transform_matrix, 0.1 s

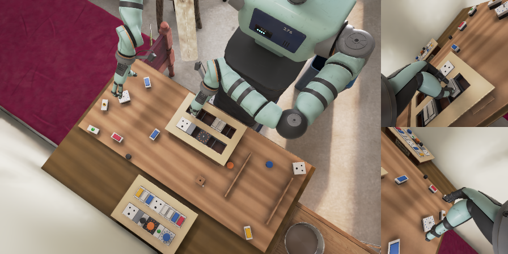R 508 -351 173, 0 0 -100, 100 0 0, 81, tips 13 -10 103, 18 89 104, 3 90 105. L 422 -103 100, 0 0 -100, -100 0 0, 6, tips 13 -26 105, 13 -52 106, 5 -37 63. Base. Camera 708 57 1107, -20 -14 -97, -55 83 0
right matrix: -0.001 1.000 0.001 0.508 1.000 0.001 0.001 -0.351 0.001 0.001 -1.000 0.173; gripper: 0.081; thumb: 0.013 -0.010 0.103; index: 0.018 0.089 0.104; middle: 0.003 0.090 0.105
left matrix: -0.003 -1.000 0.001 0.422 -1.000 0.003 -0.001 -0.103 0.001 -0.001 -1.000 0.100; gripper: 0.006; thumb: 0.013 -0.026 0.105; index: 0.013 -0.052 0.106; middle: 0.005 -0.037 0.063
base: 0.000 0.000 0.000

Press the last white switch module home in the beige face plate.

right matrix: 0.000 1.000 0.001 0.508 1.000 0.000 0.001 -0.351 0.001 0.001 -1.000 0.173
left matrix: -0.002 -1.000 -0.001 0.422 -1.000 0.002 -0.003 -0.103 0.003 0.001 -1.000 0.100; gripper: 0.001; thumb: 0.013 -0.029 0.105; index: 0.013 -0.051 0.106; middle: 0.005 -0.036 0.063
